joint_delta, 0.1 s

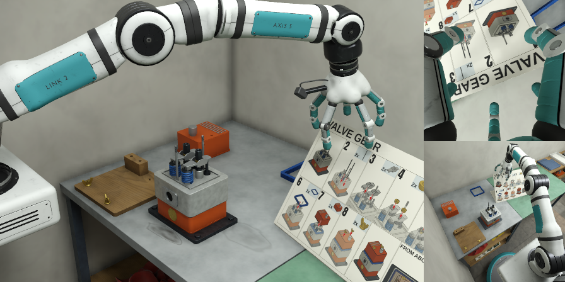R joints 23 60 38 6 69 -25, 793 -288 271, 24 1 -97, 97 0 24, 131, tips 0 -74 146, 69 -22 147, 43 59 146, -43 59 146, -70 -23 147. Torso joints 744. Base. Camera -161 -920 755, 59 69 -42, 75 -66 -1

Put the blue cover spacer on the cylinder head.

R500506462499532503499t500500500i500500500m500500500r500500500l501500500 B500500500
